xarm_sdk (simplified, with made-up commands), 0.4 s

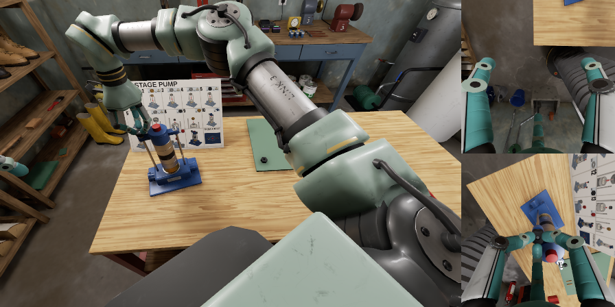R 603 -62 271, 0 0 -100, 19 -98 0, 15, tips 0 -14 145, 14 8 146, -15 6 146. L 438 217 395, 0 0 -100, 0 -100 0, 142, tips 0 82 147, 71 -41 147, -71 -41 147. Base. Head -35 48. Camera 91 -43 639, 55 -38 -74, -57 -82 0
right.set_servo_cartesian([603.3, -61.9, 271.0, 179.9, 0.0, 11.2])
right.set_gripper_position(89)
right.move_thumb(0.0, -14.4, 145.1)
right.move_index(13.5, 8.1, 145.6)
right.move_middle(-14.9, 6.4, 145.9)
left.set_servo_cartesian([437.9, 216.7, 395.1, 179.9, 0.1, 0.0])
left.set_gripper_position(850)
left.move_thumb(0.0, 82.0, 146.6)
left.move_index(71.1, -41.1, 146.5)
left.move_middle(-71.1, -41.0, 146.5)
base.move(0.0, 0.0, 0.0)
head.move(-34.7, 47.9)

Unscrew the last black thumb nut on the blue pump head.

right.set_servo_cartesian([602.9, -61.8, 267.7, 180.0, 0.0, 75.7])
right.set_gripper_position(2)
right.move_thumb(0.0, -1.4, 138.1)
right.move_index(-4.5, -2.7, 134.6)
right.move_middle(5.1, -2.5, 133.9)
left.set_servo_cartesian([438.2, 216.7, 395.1, 180.0, 0.1, 0.0])
